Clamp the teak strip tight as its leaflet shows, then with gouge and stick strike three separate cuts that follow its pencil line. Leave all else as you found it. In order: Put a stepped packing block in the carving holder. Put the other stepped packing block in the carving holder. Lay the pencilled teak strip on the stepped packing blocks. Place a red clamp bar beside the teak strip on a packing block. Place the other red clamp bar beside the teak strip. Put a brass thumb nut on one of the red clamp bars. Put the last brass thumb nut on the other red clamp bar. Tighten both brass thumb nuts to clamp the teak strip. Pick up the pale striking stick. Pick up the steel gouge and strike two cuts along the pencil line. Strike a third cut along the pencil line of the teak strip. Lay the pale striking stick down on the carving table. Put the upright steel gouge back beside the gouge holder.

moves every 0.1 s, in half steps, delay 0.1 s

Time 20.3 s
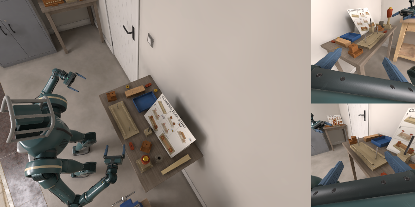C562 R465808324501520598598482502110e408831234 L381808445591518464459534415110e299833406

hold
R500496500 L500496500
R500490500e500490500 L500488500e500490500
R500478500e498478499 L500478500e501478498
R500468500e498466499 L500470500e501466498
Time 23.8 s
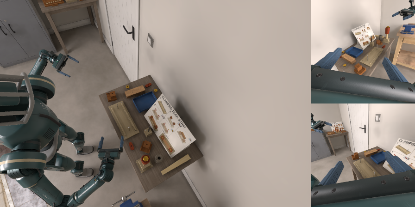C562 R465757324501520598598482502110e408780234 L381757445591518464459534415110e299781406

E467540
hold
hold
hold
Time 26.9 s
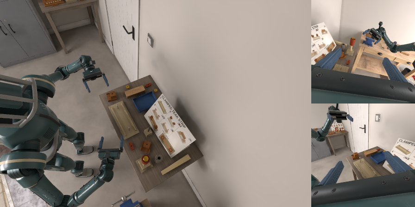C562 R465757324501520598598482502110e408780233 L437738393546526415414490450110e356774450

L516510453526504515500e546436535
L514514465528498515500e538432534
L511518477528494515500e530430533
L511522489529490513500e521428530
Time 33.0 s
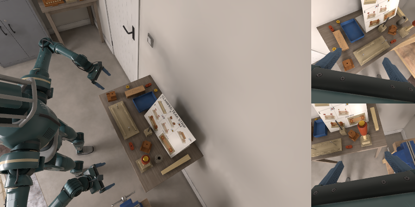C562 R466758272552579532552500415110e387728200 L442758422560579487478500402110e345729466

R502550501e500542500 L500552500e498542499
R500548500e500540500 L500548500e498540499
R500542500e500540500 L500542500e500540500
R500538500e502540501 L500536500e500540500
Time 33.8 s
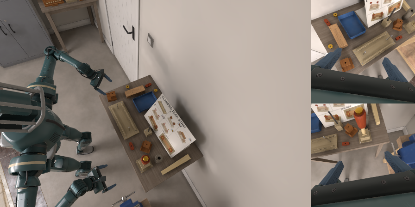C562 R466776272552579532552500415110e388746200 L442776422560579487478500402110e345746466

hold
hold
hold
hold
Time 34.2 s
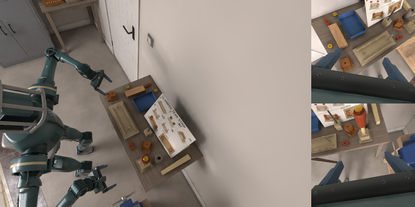C562 R466777272552579532552500415110e388746200 L442776422560579487478500402110e345747466

L498514506500496500496
L498530512500490500485
L496554520499482502500
L496572526499476502491
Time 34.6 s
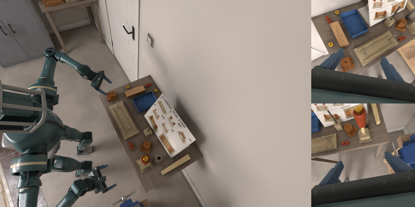C562 R466777272552579532552500415110e388746200 L441783425560579491486500401095e343747465

L496572526499476502500
L496562522500478500493
L496556520500480500500
L495554519500482500497
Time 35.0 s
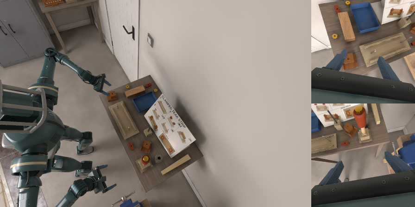C562 R466777272552579532552500415110e388746200 L441797430561580501503500400081e342747465

L495556519499482502500
L496554520499482502496
L496556522501482503500
L496558522502480501500
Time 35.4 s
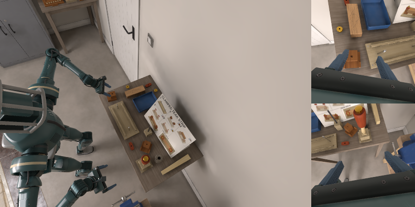C562 R466777272552579532552500415110e388746200 L439810434559580510516500401074e344749466

L495566524500476500500
L494574528499474502500
L496562522499480502500
L497540514500486500500
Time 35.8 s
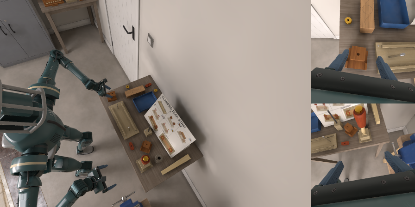C562 R466777272552579532552500415110e388746200 L439824440556581519533500406074e348753466

L497518507
hold
L500500500
hold
L500502500
L504508501
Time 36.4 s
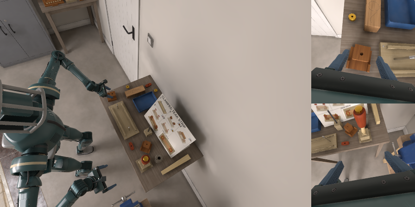C562 R466777272552579532552500415110e388746200 L438826441555581521536500407074e349754466

L507516505
L510528508
L513538511
L515538510
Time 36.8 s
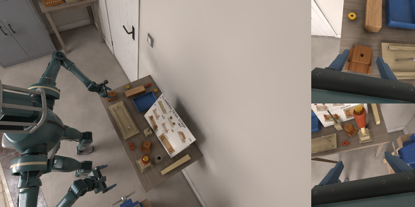C562 R466777272552579532552500415110e388746200 L440831442555581521536500407074e351757465

L512534507
L509524505
L505512504
L502504501
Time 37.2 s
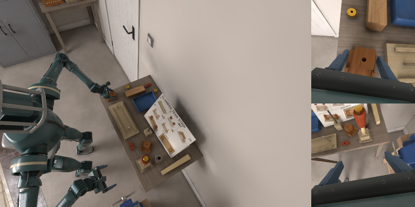C562 R466777272552579532552500415110e388746200 L442837444555581521536500407074e354759465

hold
hold
L500500500500500500460
L500500500500500500460
L500500500500500500460
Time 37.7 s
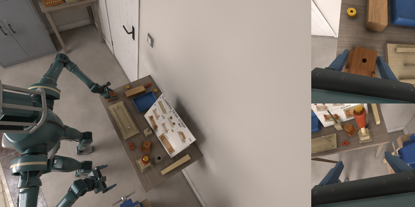C562 R466777272552579532552500415110e388746200 L442838444555581521536500407070e354759465

L500500500500500500460
L500500500500500500460
L500500500500500500460
L500500500500500500490
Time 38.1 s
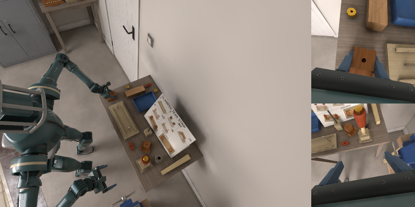C562 R466777272552579532552500415110e388746200 L442838444555581521536500407048e354759465

L500500500500500500490
L500500500500500500490
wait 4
L500494500
L500486500
L502470501500504500500
L500454500500508500500
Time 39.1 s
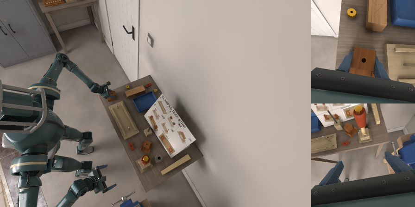C562 R466777272552579532552500415110e388746200 L442836444555581521535500406048e353758465

L501436498500516500500
L501424496500522500500
L504418491500530500500
L508414484500534500500
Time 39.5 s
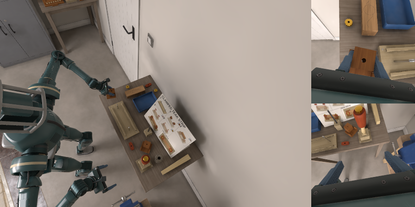C562 R466777272552579532552500415110e388746200 L443821443557581513522500402048e346751466

L515418472500536500500
L521428457502538501500
L529444443502538501500
L536460430500538500500
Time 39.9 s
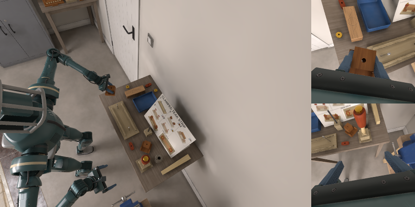C562 R466777272552579532552500415110e388746200 L446804435559581497495500400048e347750466

L541474422500538500500
L543484418500536500500e572520496
L544494414500536500500
L546498415500538500500
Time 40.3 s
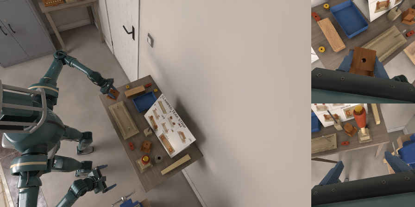C562 R466777272552579532552500415110e388747200 L455799418555581481467500406048e362755465

L542504415500538500500
L542506415500536500500
L542510415500536500500
R500500500 L541516417500536500500
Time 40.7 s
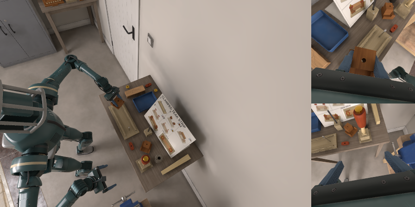C562 R466777272553579532552500415110e388747200 L465800399547581466442500419048e380760460

L540524419500536500500
L537528422500536500500e571518457
L531528431501532498500e559516459
L526524444501528498500e547516462
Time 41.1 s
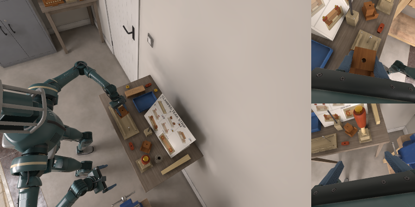C562 R467777272553579532552500415110e388746200 L474806382536581454422500438048e395765450

L520520460500520500500e532512472
L512512475498512499500
L507504488
L501502496500502500500
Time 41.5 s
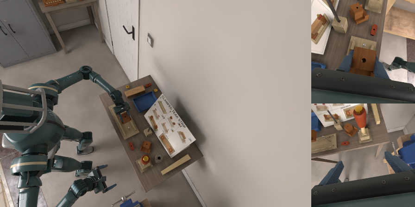C562 R466777272552579532552500415110e388746200 L477810374530581449414500449048e400767446

hold
hold
L503498493
L508498484
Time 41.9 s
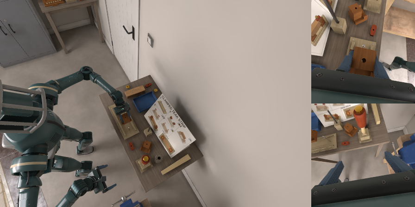C562 R466777272552579532552500415110e388746200 L478810374530581449414500449048e401767445

L518500471
L524502460
L523502457500498500500
L521502463
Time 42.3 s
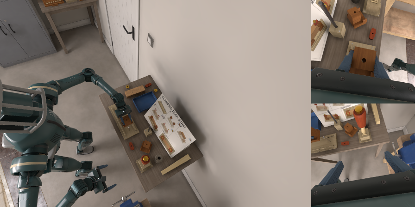C562 R466777272552579532552500415110e388746200 L482810367530581449414500449048e407767439

L515506474
L508510484
L504514495498500499500
L501514498
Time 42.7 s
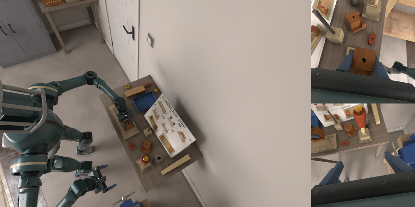C562 R466777272552579532552500415110e388746200 L485812362530581449414500448048e409769436

L500512500
L500508500
hold
hold
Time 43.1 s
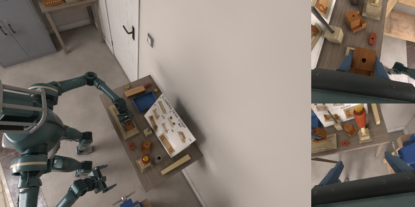C562 R466777272552579532552500415110e388746200 L485815362530580449414500448048e409770436

hold
L500506500
L500512500
L500514500
L500512500
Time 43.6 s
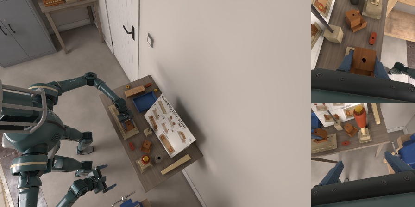C562 R466777272552579532552500415110e388746200 L485816362530580449414500448048e409771435

L498508499
hold
hold
hold
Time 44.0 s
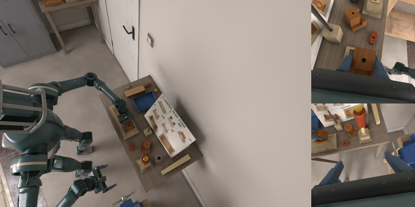C562 R466777272552579532552500415110e388746200 L485818362530580449414500448048e409771435

L499508502
L500518500
L500530500
L500540500
L500546500
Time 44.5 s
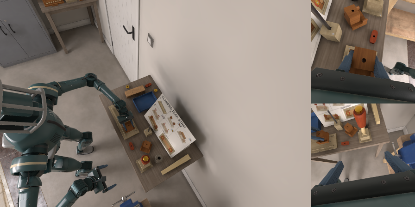C562 R466777272552579532552500415110e388746200 L485823362530580449414499448048e408774434

L500544500
L500534500
L498526499
L500516500
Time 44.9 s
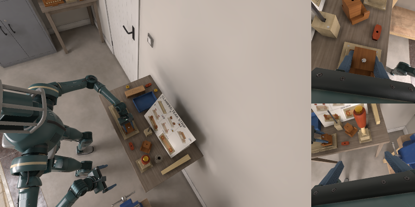C562 R466777272552579532552500415110e388746200 L485832362530580449414500448048e408778433

L500510500
hold
hold
R500500500 L500504500502500501518
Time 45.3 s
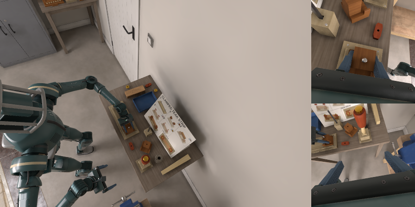C562 R466777272553579532552500415110e388746200 L485833362530580449414499448048e408778433

hold
hold
hold
L500498500
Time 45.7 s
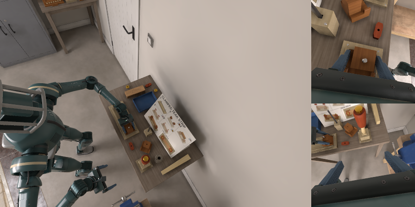C562 R466777272552579532552500415110e388746200 L485834362530581449414499448066e408778432

hold
L500494500
L500486500
L500470500
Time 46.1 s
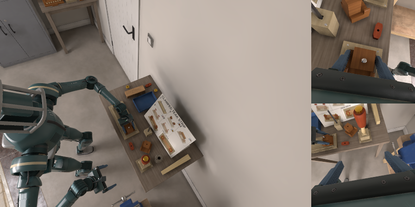C562 R466777272552579532552500415110e388746200 L484832362530581449414500448066e408777433

L499452502
L500432500501500498508
L500416500
L502410501500500500513
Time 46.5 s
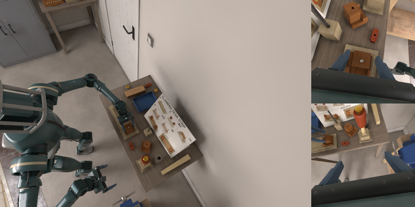C562 R466777272552579532552500415110e388746200 L484818362531581450414500448074e409771435

L500414500
L500428500
L500450500
L500470500
